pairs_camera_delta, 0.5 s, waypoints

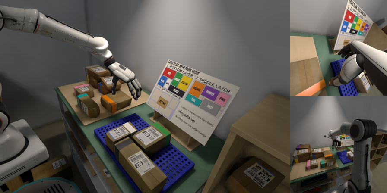R -115 -19 931, -7 86 50, 99 12 -7, 117, tips 21 -3 177, 30 136 178, 5 135 178, -18 136 173, -39 133 153. Base. Camera 625, 8 -86 -51

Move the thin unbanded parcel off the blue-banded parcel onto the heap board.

position x=-99 y=-99 z=+139 rotation rx=+2.1 ry=-24.0 rz=-13.5 grip=-1 thumb thumb_x=+0 thumb_y=+0 thumb_z=+0 index index_x=+0 index_y=+0 index_z=+0 middle middle_x=+0 middle_y=+0 middle_z=+0 ring ring_x=+0 ring_y=+0 ring_z=+0 little little_x=-1 little_y=+4 little_z=-2 | base forward=+0 left=+0 turn_left=+0.0
